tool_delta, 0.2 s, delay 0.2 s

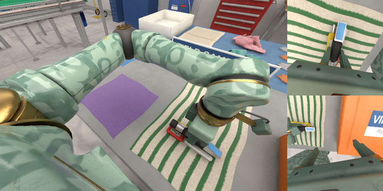R 308 167 -10, 0 100 0, 94 0 -35, 110. L 152 337 134, 1 100 -1, -64 0 -77, 28. Base. Head 40 49. Camera 380, 0 75 66, 100 0 0

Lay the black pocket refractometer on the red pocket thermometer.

L499500500500500500515 E499500
